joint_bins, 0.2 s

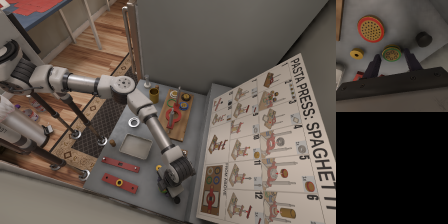R joints -22 82 92 64 84 85 90, 834 -155 21, -16 -15 -98, 73 -68 -1, 58. Torso joints 609. Camera 834 -251 753, -10 54 -84, 96 27 6

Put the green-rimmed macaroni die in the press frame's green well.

128 128 128 128 128 128 128 69 128
